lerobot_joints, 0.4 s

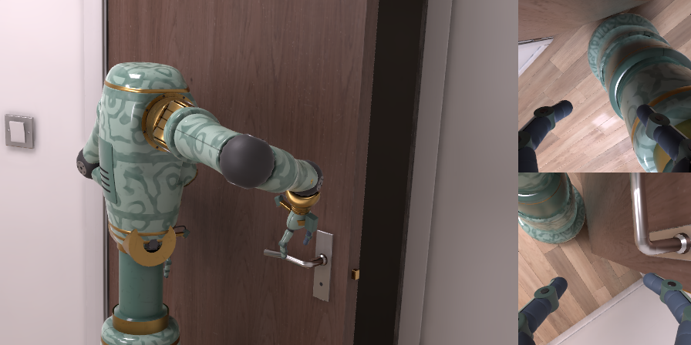R joints 61 97 -82 138 88 -54 19, 237 -237 1076, 13 35 -93, 93 28 24, 51, tips 0 -31 97, 0 31 97. L joints -9 51 -59 139 14 -88 160, 98 133 915, 0 0 -100, 0 -100 0, 43, tips 0 27 97, 0 -27 97. Torso joints 544. Camera -564 -1632 1644, 44 86 -25, 89 -45 4
{"right_j1.pos": 61.1, "right_j2.pos": 97.0, "right_j3.pos": -81.8, "right_j4.pos": 137.8, "right_j5.pos": 87.9, "right_j6.pos": -53.8, "right_j7.pos": 18.6, "right_grip.pos": 61, "right_thumb_x.pos": 0.0, "right_thumb_y.pos": -30.8, "right_thumb_z.pos": 96.7, "right_index_x.pos": 0.0, "right_index_y.pos": 30.8, "right_index_z.pos": 96.5, "left_j1.pos": -9.1, "left_j2.pos": 51.5, "left_j3.pos": -58.8, "left_j4.pos": 138.6, "left_j5.pos": 14.2, "left_j6.pos": -87.9, "left_j7.pos": 160.0, "left_grip.pos": 51, "left_thumb_x.pos": 0.0, "left_thumb_y.pos": 27.1, "left_thumb_z.pos": 96.5, "left_index_x.pos": 0.0, "left_index_y.pos": -26.5, "left_index_z.pos": 96.9, "t1.pos": 543.7}

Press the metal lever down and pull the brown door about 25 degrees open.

{"right_j1.pos": 64.3, "right_j2.pos": 111.9, "right_j3.pos": -85.2, "right_j4.pos": 136.5, "right_j5.pos": 101.1, "right_j6.pos": -54.3, "right_j7.pos": -1.6, "right_grip.pos": 61, "right_thumb_x.pos": 0.0, "right_thumb_y.pos": -30.8, "right_thumb_z.pos": 96.7, "right_index_x.pos": 0.0, "right_index_y.pos": 30.8, "right_index_z.pos": 96.6, "left_j1.pos": -9.0, "left_j2.pos": 51.4, "left_j3.pos": -58.8, "left_j4.pos": 138.3, "left_j5.pos": 14.3, "left_j6.pos": -87.8, "left_j7.pos": 159.9, "left_grip.pos": 52, "left_thumb_x.pos": 0.0, "left_thumb_y.pos": 27.7, "left_thumb_z.pos": 96.5, "left_index_x.pos": 0.0, "left_index_y.pos": -26.8, "left_index_z.pos": 96.9, "t1.pos": 544.5}
